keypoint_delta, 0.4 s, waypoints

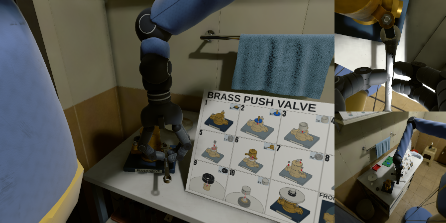R -18 386 516, 6 100 -4, 100 -6 2, 6, tips 0 -15 159, 15 13 160, -15 13 161. Camera 1276, -2 42 91, 100 4 0

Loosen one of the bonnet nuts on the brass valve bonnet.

R465500506503499503488500485t500505497i500495498m500495497
